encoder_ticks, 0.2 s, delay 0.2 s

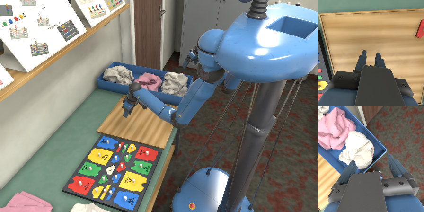R joints 12 10 125 0 -110 0, 517 -308 227, 41 -9 -91, -21 -98 0, 94. L joints 1 14 90 -3 -86 8, 591 233 68, 31 5 -95, 16 -99 0, 28. Torso joints 717. Base. Camera -355 1058 1105, 51 -60 -62, -75 -66 2
2184,2167,3467,2048,795,2048,94,2056,2210,3070,2016,1067,2139,28,717,0,0,2048

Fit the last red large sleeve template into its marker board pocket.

2185,2167,3467,2049,795,2048,94,1968,2349,2853,2032,1178,2100,28,717,0,0,2048
